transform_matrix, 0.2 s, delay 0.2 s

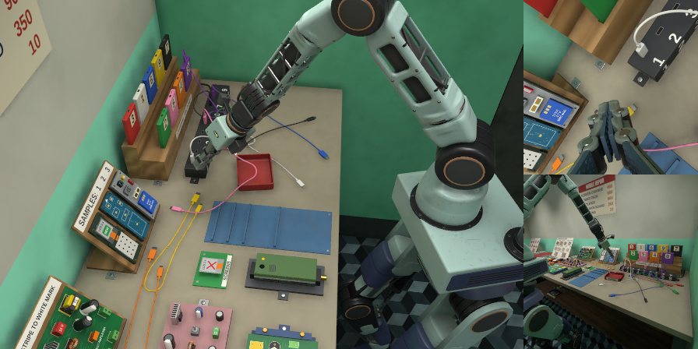R 531 -322 130, 52 -24 -82, -77 -54 -33, 0. Base. Camera 547 647 1044, -13 -69 -71, -98 18 0
matrix: 0.368 -0.771 0.519 0.531 -0.806 -0.543 -0.236 -0.322 0.464 -0.331 -0.822 0.130; gripper: 0.000
base: 0.000 0.000 0.000

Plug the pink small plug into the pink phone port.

matrix: 0.433 -0.717 0.546 0.541 -0.744 -0.626 -0.234 -0.317 0.510 -0.305 -0.805 0.122; gripper: 0.022
